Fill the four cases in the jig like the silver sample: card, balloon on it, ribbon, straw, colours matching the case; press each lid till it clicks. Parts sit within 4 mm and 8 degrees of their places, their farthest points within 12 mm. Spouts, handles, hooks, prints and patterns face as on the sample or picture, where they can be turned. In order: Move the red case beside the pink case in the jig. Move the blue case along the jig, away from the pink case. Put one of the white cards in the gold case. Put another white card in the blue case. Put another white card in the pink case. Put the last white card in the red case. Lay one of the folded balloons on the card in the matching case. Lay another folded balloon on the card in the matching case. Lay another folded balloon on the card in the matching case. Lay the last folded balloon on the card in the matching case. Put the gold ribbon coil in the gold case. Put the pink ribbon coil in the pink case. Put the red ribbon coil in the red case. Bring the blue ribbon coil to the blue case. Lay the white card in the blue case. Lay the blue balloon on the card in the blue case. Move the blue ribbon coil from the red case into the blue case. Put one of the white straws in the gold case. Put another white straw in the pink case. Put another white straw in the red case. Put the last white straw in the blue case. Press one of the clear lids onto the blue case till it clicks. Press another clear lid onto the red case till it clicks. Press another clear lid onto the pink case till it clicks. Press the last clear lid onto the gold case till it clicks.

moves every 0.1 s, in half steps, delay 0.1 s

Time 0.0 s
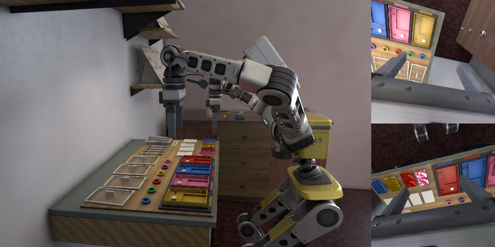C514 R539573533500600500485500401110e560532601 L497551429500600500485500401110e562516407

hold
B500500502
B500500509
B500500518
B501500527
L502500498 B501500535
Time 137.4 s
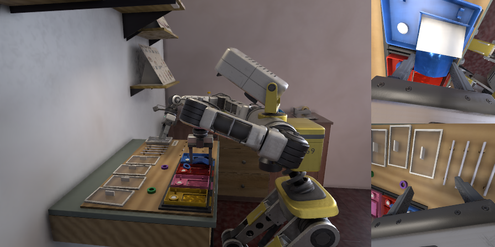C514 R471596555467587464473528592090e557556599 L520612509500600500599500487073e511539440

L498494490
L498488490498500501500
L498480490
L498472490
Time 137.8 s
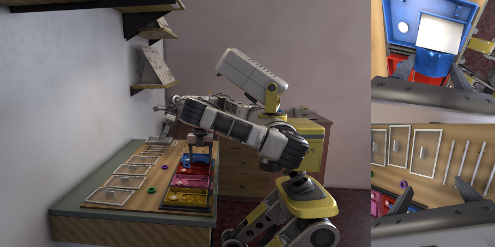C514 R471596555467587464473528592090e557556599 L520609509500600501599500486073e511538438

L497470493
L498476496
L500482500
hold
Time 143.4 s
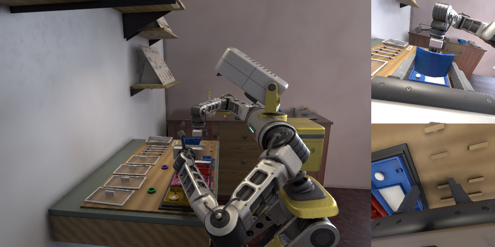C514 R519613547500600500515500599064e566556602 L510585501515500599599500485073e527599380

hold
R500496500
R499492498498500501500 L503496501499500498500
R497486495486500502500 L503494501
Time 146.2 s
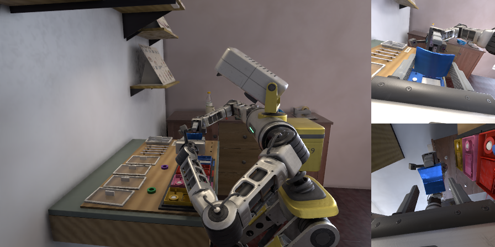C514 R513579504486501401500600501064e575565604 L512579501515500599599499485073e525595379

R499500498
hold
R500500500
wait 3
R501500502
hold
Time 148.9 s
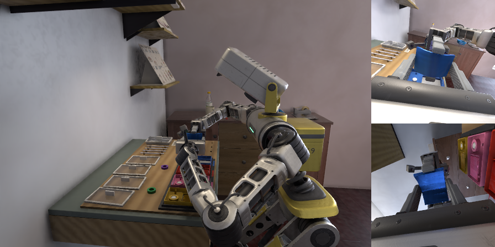C514 R512579495485500401500600500054e567567603 L512579501515500599599500485073e525595379

hold
hold
hold
L500500496
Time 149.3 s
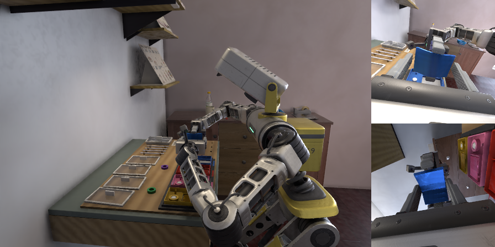C514 R512579495485500401500600500054e567567603 L512579501515500599599500485086e525595379

L498500490
L498500481
L496500469
L495500461
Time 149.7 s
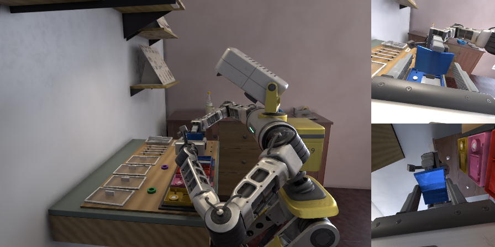C514 R512579495485500401500600500054e567567603 L512579497515501599599500485086e528595376

L494500459
L494500463
L496500473
L497500484
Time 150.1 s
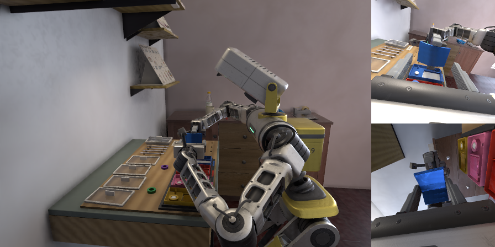C514 R512579495485500401500600500054e567567603 L511579489515501599599500485086e532596371

hold
hold
hold
R501500502514500498500 L499500498489492492500
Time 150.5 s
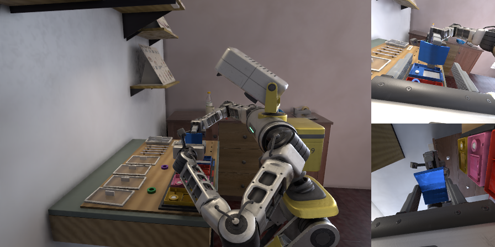C514 R512579495485500401500600500054e567567603 L510579488515500599599499485086e533596371

R503502505529500495500 L497500493480482485460
R507502510535500494500 L494500483476478482460
R507506514537500494500 L491502476475478481460
R507510519537500494500e511454499 L487504468475478481476
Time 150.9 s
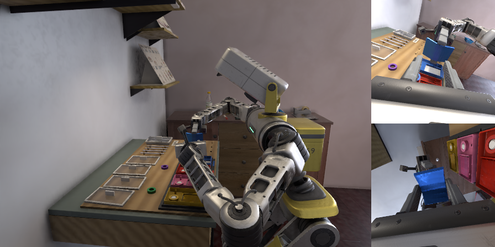C514 R513580497486523404503597523054e569559603 L509580485502515599599486500046e533581364

R509514520535500494500 L484504461475478481500e518424472
R511516524535500495500 L479504457475478481500
R513518527537500494500 L477504451474478483500
R512520530537500494500 L476508445474478482500
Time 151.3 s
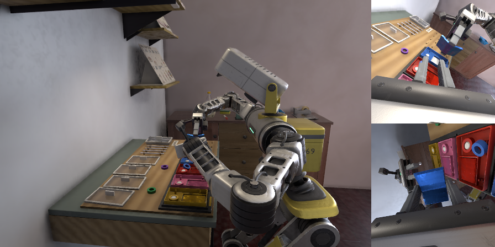C514 R515583502487548413507588547054e571552603 L505581476489534594595475520022e538568358

R512522530538500495500 L474508439475478481500
R514526529536500496500 L470508437475478481500
R515528531535500495500 L470508432475478481500
R515530531535500494500e490488494 L469508430475478481500
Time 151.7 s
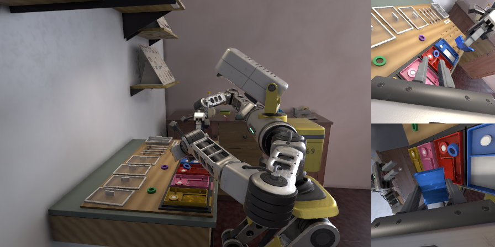C514 R518588509489569429510572569054e571548602 L499582462481552583586468540022e544563354

R514530529537500494500e487486495 L468508429474478482500
R514532529537500494500 L468508429474480483500
R511532528535500494500 L468508427476480482500
R511532524535500494500 L465508426475478481500
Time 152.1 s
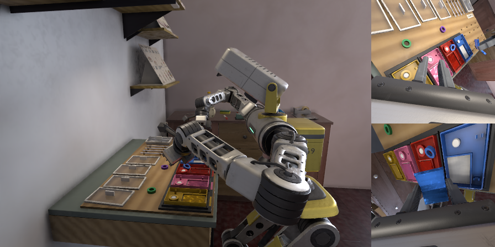C514 R521595515492586450513551585054e568544600 L492584447477569569574466558022e547561353

R510532522535500494500 L465508426474478482500
R507532519537500494500 L468508427474478482500
R507530514537500494500e451468468 L468510429476478482500
R504528509535500495500 L468510431476478482500e486484509
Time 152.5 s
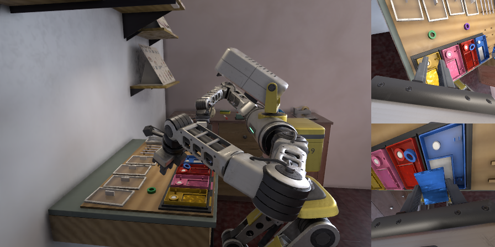C514 R522602519496597474515526595054e560537595 L485586431478583551558469575022e546559353

R503528505533498495500 L468508433474478482500
R501524502521500497500 L472506436474478482500
R500522500508500498500 L474508439474480482500
R500518500 L476506445474480483500
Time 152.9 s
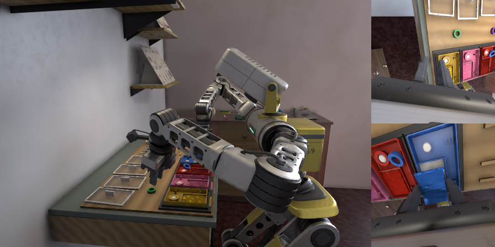C514 R522607519499599490515510598054e552532588 L479587417483593532541478588022e542556356

R500514500 L476506449476478482500
R502510499 L478506453475478481500
R500506500 L481506460474478482500
L485504467474478483500
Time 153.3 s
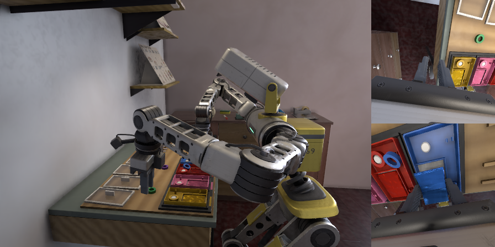C514 R523609519499599490515510598054e551533588 L474589407493599512524490596022e535553361

R500500500 L487502473477480484500
L491502482484488490500
L495502489
hold
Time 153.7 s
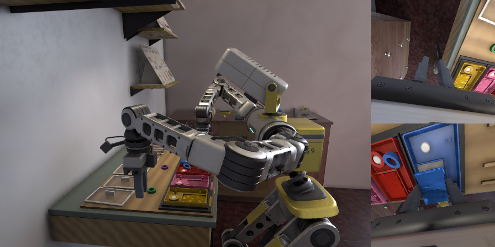C514 R523609520499599490515510598054e551533588 L473589403500600500514500599022e531551365

L499500498
L500500500
hold
R500502500
R497508499
R497516499
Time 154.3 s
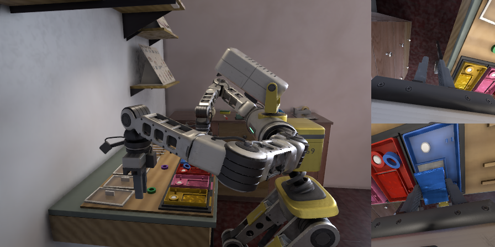C514 R522610519499599490515510598054e551533588 L472589403500600500515500599022e531551364

R497516499
R498514501500500500506
hold
hold
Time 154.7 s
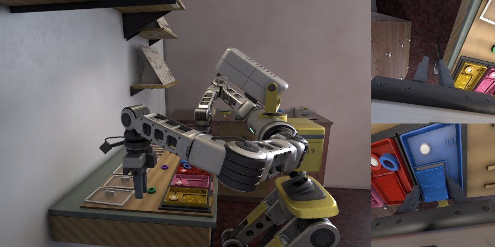C514 R522613519499599490514510598060e549534588 L472589403500600500515500599022e531551364

hold
hold
R500496500
R500492500
R500488500
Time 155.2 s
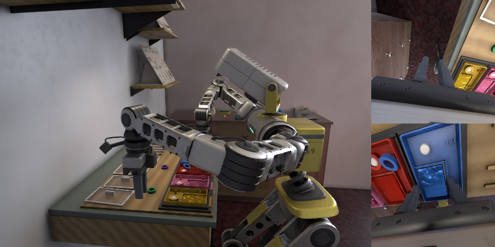C514 R522612519499599490514510598060e550534588 L472589403500600500515500599022e531551364

R500484500501498502500
R500480500504480505500
R499478498511460508500
R496476495513450509500
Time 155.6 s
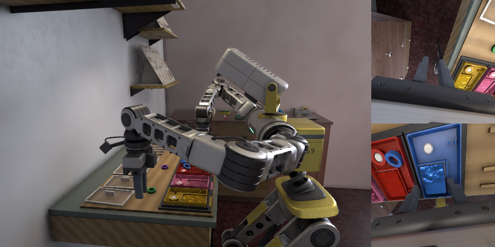C514 R522608519497600493500507600060e550532587 L472589403500600500515500599022e531551364

R490476489515450508480e484474475
R483480484515450508500e477474466
R476488478513450509500e473478462
R473494475513450509500
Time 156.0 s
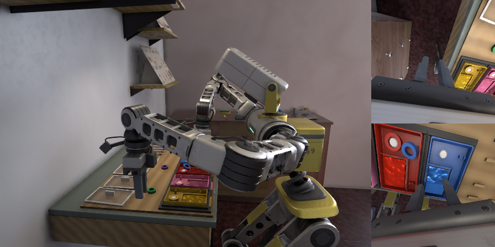C514 R519604516491600501464495593040e546527580 L472589403500600500515500599022e531551364

R474496473513450509500
R474498473513450509500
R475500474513450509500
R474502477513450509500
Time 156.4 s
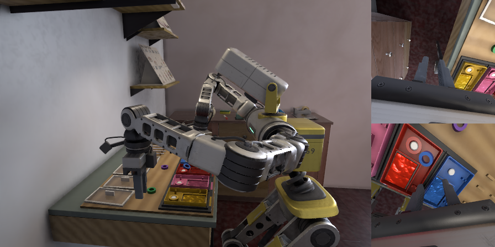C514 R513603510483598507433484572040e539525573 L472589403500600500515500599022e531551364

R476502478513450509500
R479504479513450509500e485492474
R483506482513450509500
R484508485511450510500
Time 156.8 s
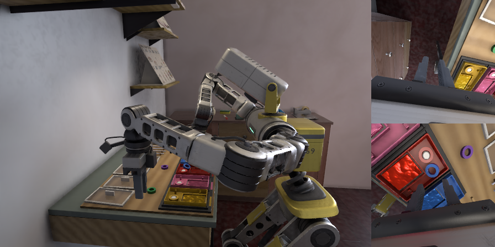C514 R508604506474596509413472541040e536524567 L472589403500600500515500599022e531551364

R488508488511450510500
R492510493514450511500
R496510495513454509500
R499508498507472506500
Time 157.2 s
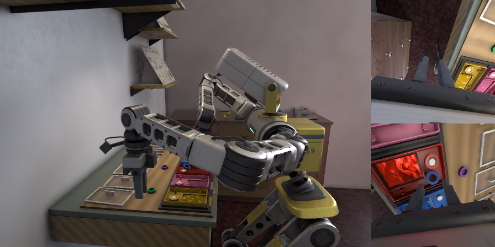C514 R506606504464593506407464505040e534525566 L472589403500600500515500599022e531551364

R500506500503490501500
R500504500
hold
hold
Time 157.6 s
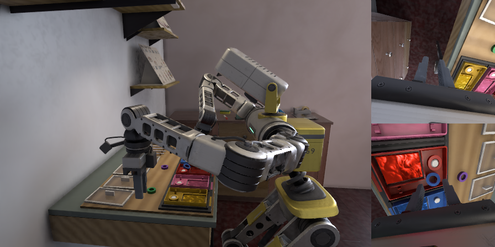C514 R506607504463593506407463500040e534526566 L472589403500600500515500599022e531551364

R495510504501496502500
R492518506503492501500
R491518504
R494512501
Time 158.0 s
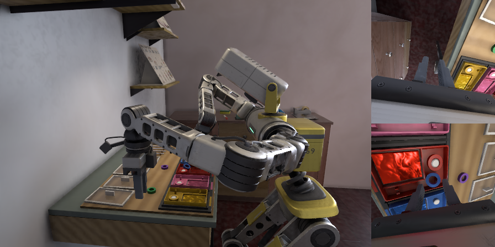C514 R505610505463593506407463496040e533527566 L472589403500600500515500599022e531551364

R496508500
Re500496496
hold
hold
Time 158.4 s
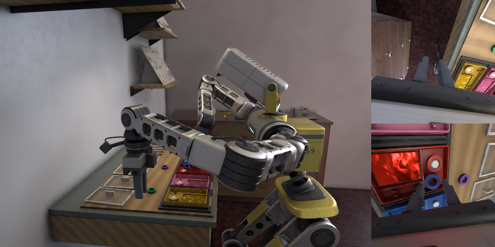C514 R505611505463593505407463496040e533527566 L472589403500600500515500599022e531551364

R500506500
R497510499502498499500
R496512500
R496510500
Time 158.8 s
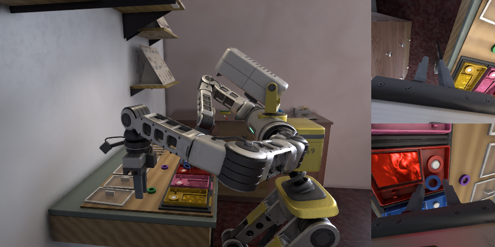C514 R504613505463593506407463495040e532528565 L472589403500600500515500599022e531551364

hold
hold
R500500500500500500491
hold
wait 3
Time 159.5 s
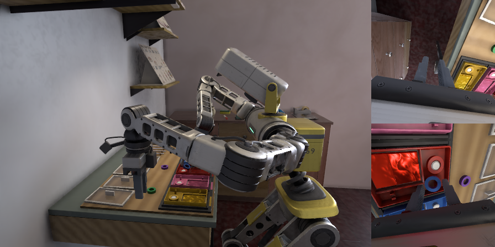C514 R504613505463593506407463495039e531529565 L472589403500600500515500599022e531551364

hold
hold
R501498502
R503494501
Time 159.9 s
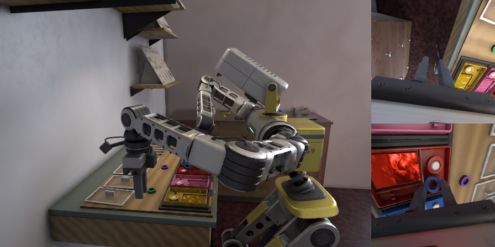C514 R504613505463593506407463495031e531528565 L472589403500600500515500599022e531551364

R502486499
R504480498
R504476498
R504476500
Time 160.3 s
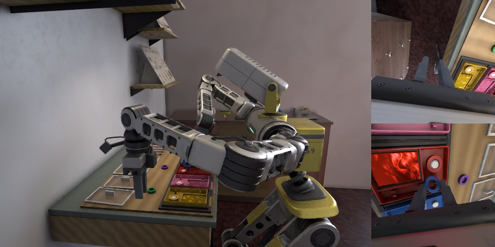C514 R505610505463593506407463495031e533527566 L472589403500600500515500599022e531551364

R502478499
R500484500
R500492500
hold
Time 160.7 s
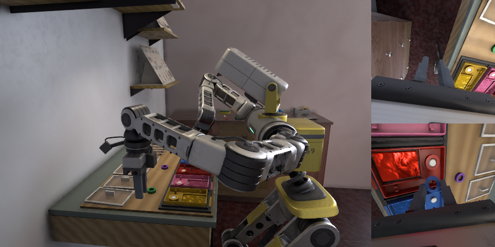C514 R505606505463593506407463495031e535525567 L472589403500600500515500599022e531551364

hold
hold
R499500503494520501500
R499500507488542499500e501496497
R499498512487552500500
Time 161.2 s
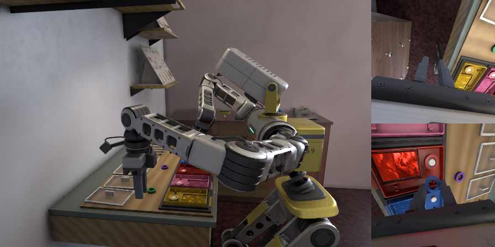C514 R505606505463593507407463505031e535525567 L472589403500600500515500599022e531551364

R500498513487552500500
R500498518485550501500
R501500522487550500500
R501500526487552500500
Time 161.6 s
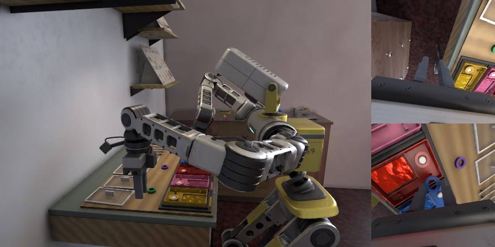C514 R505605508467594510416466543031e536525568 L472589403500600500515500599022e531551364

R500500529487552500500e513500518
R499500531487550500500e517500521
R499502531487550500500e516504525
R501504530487550500500e516508524
